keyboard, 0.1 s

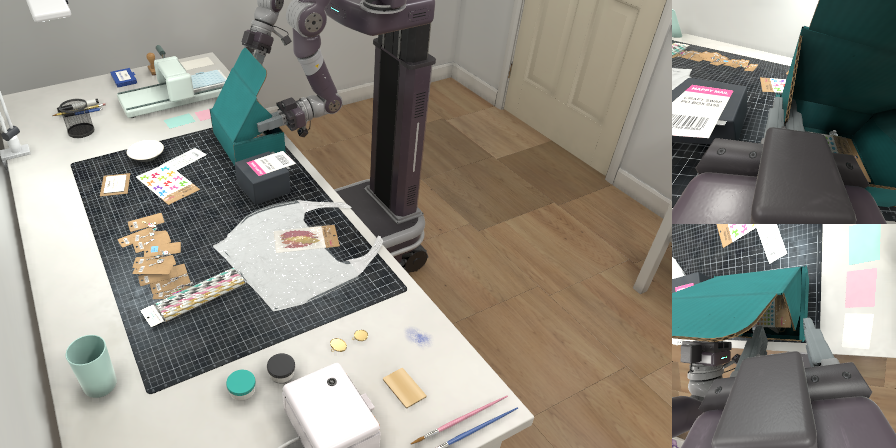R -271 826 1723, -33 83 -45, -59 19 78, 54. L -219 892 1520, -88 10 -46, -46 -2 89, 7. Base. Camera 1011, 0 64 77, 100 0 0

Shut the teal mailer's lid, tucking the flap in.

R> d12 r16 s8 i1 q7 j3 L> x7
